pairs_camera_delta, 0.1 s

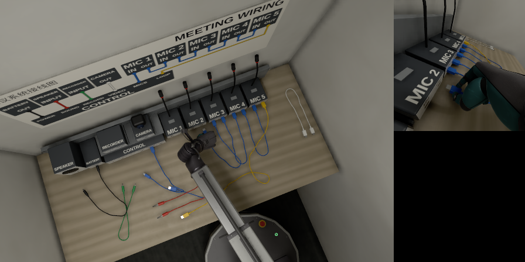R 43 15 1392, -9 -14 99, 95 -30 5, 0, tips 16 36 120, 16 62 122, 7 32 74, -8 28 69, -16 29 61. Base. Camera 1404, 0 -18 -98

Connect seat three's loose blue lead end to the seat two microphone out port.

position x=-1 y=-1 z=+0 rotation rx=+0.0 ry=+0.1 rz=+0.2 thumb thumb_x=+4 thumb_y=+25 thumb_z=-13 index index_x=+4 index_y=-27 index_z=-10 middle middle_x=+0 middle_y=+0 middle_z=+0 ring ring_x=+0 ring_y=+0 ring_z=-3 little little_x=+1 little_y=+0 little_z=+2 | base forward=+0 left=+0 turn_left=+0.0
